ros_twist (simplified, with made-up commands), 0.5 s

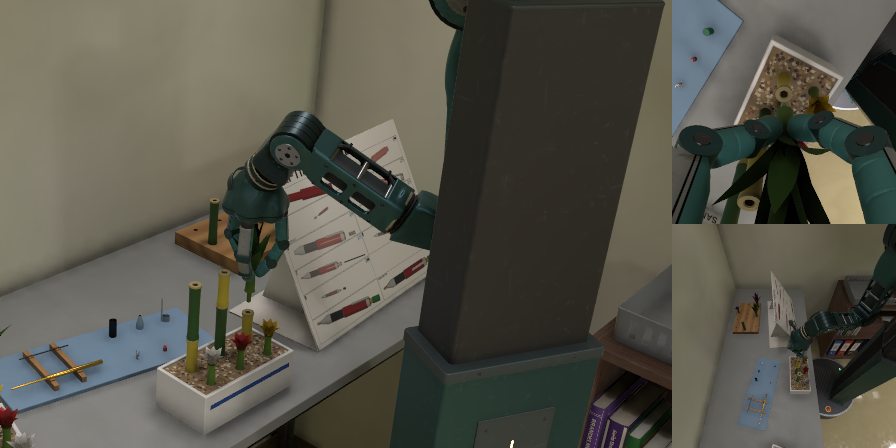R 264 195 196, 0 0 -100, -92 -39 0, 7, tips 0 -10 152, 10 6 152, -11 6 152. Base. Camera -1099 755 988, 80 -41 -43, -41 -91 10

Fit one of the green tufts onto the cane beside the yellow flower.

twist: {linear: {x: 0.002, y: -0.002, z: -0.024}, angular: {x: 0.00, y: 0.00, z: 0.00}}
gripper: {position: 0.000}
thumb: {thumb_x: 0.000, thumb_y: 0.000, thumb_z: 0.000}
index: {index_x: 0.000, index_y: 0.000, index_z: 0.000}
middle: {middle_x: 0.000, middle_y: 0.000, middle_z: 0.000}
cmd_vel: {linear: {x: 0.000, y: 0.000}, angular: {z: 0.000}}
